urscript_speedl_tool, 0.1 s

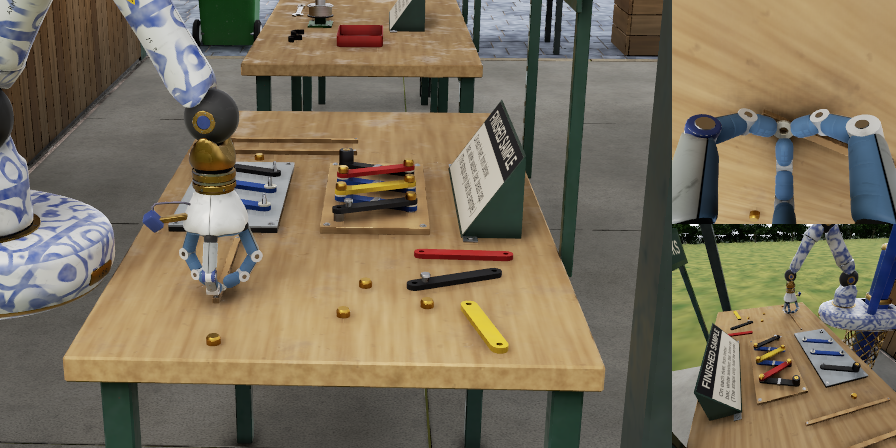R -167 619 1467, 0 100 0, 9 0 100, 16, tips 0 -16 132, 14 8 132, -13 8 132. Base. Camera 1491, 0 34 94, 100 0 0

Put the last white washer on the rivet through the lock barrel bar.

speedl(in_tool([-0.006, 0.117, -0.086, 0.00, 0.01, 0.09]), a=5)
rq_move(254)
set_thumb([0.000, 0.000, 0.000])
set_index([0.000, 0.000, 0.000])
set_middle([0.000, 0.000, 0.000])
set_base([0.000, 0.000, 0.00])
